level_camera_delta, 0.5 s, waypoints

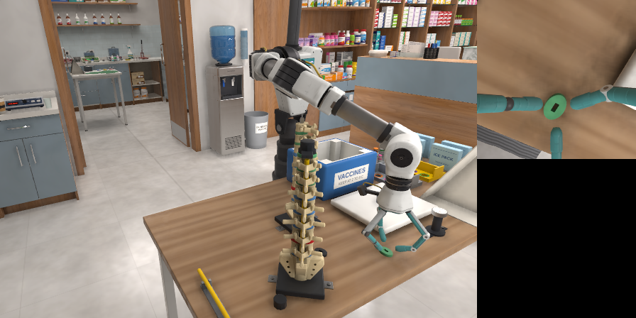R 384 568 726, 0 100 0, 90 0 43, 39, tips 0 -26 168, 23 13 167, -23 13 167. Base. Camera 566, -1 36 93, 100 3 0

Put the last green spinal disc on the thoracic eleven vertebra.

R501522499500501500486t500507500i494497500m506497500 B500500500
